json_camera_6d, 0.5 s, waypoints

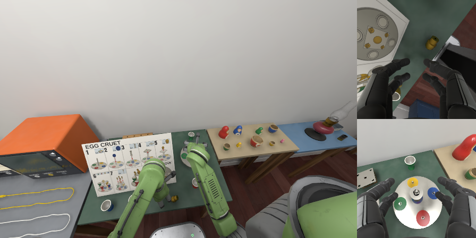R 101 162 730, 9 2 100, 99 10 -9, 90, tips 18 -53 147, 18 53 147, -18 51 147, -18 -51 147. L -85 362 568, 0 72 69, 60 55 -58, 27, tips 18 22 146, 18 -22 146, -18 -22 146, -18 22 146. Base. Camera 1534, 0 -72 -69
{"right": {"position": [0.101, 0.162, 0.730], "rotation": [0.097, -0.995, 0.016, 0.991, 0.095, -0.092], "gripper": 0.090, "thumb": [0.018, -0.053, 0.147], "index": [0.018, 0.053, 0.147], "middle": [-0.018, 0.051, 0.147], "ring": [-0.018, -0.051, 0.147]}, "left": {"position": [-0.085, 0.362, 0.568], "rotation": [0.798, -0.416, 0.436, 0.603, 0.552, -0.577], "gripper": 0.027, "thumb": [0.018, 0.022, 0.146], "index": [0.018, -0.022, 0.146], "middle": [-0.018, -0.022, 0.146], "ring": [-0.018, 0.022, 0.146]}, "base": [0.000, 0.000, 0.000]}

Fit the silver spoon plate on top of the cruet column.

{"right": {"position": [0.096, 0.163, 0.685], "rotation": [0.097, -0.995, 0.016, 0.991, 0.095, -0.092], "gripper": 0.086, "thumb": [0.018, -0.051, 0.147], "index": [0.018, 0.051, 0.147], "middle": [-0.018, 0.051, 0.146], "ring": [-0.018, -0.051, 0.147]}, "left": {"position": [-0.085, 0.362, 0.568], "rotation": [0.798, -0.415, 0.437, 0.603, 0.552, -0.577], "gripper": 0.027, "thumb": [0.018, 0.022, 0.146], "index": [0.018, -0.022, 0.147], "middle": [-0.018, -0.022, 0.147], "ring": [-0.018, 0.022, 0.147]}, "base": [0.000, 0.000, 0.000]}
